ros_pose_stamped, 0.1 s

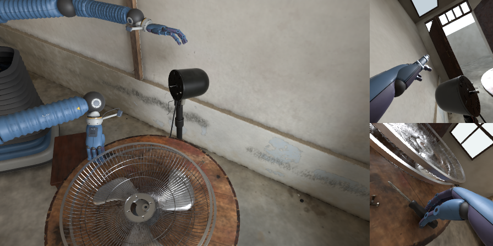R 657 -752 698, -1 0 -100, -27 -96 0, 22, tips 15 23 144, 23 60 143, 6 61 142, -11 61 137. L 1034 -393 939, 25 -64 -72, -71 39 -59, 0, tips 62 -120 84, 33 -128 136, -18 -139 134, -20 -125 135. Camera 765 -1476 1616, 23 65 -73, 96 -29 5
right_pose: {position: {x: 0.6570, y: -0.7518, z: 0.6982}, orientation: {x: -0.991, y: 0.135, z: 0.007, w: 0.002}}
right_gripper: {position: 0.0221}
right_thumb: {thumb_x: 0.0154, thumb_y: 0.0233, thumb_z: 0.1444}
right_index: {index_x: 0.0230, index_y: 0.0601, index_z: 0.1425}
right_middle: {middle_x: 0.0065, middle_y: 0.0607, middle_z: 0.1425}
right_ring: {ring_x: -0.0107, ring_y: 0.0605, ring_z: 0.1374}
left_pose: {position: {x: 1.0342, y: -0.3933, z: 0.9386}, orientation: {x: 0.410, y: -0.833, z: 0.371, w: 0.031}}
left_gripper: {position: 0.0000}
left_thumb: {thumb_x: 0.0619, thumb_y: -0.1200, thumb_z: 0.0837}
left_index: {index_x: 0.0327, index_y: -0.1276, index_z: 0.1364}
left_middle: {middle_x: -0.0180, middle_y: -0.1388, middle_z: 0.1337}
left_ring: {ring_x: -0.0204, ring_y: -0.1246, ring_z: 0.1355}

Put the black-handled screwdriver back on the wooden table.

right_pose: {position: {x: 0.6567, y: -0.7515, z: 0.6946}, orientation: {x: -0.991, y: 0.135, z: 0.007, w: 0.002}}
right_gripper: {position: 0.0075}
right_thumb: {thumb_x: 0.0177, thumb_y: 0.0522, thumb_z: 0.1418}
right_index: {index_x: 0.0214, index_y: 0.0447, index_z: 0.1371}
right_middle: {middle_x: 0.0061, middle_y: 0.0507, middle_z: 0.1377}
right_ring: {ring_x: -0.0106, ring_y: 0.0585, ring_z: 0.1371}
left_gripper: {position: 0.0003}
left_thumb: {thumb_x: 0.0615, thumb_y: -0.1208, thumb_z: 0.0835}
left_index: {index_x: 0.0331, index_y: -0.1275, index_z: 0.1366}
left_middle: {middle_x: -0.0202, middle_y: -0.1360, middle_z: 0.1346}
left_ring: {ring_x: -0.0185, ring_y: -0.1265, ring_z: 0.1347}
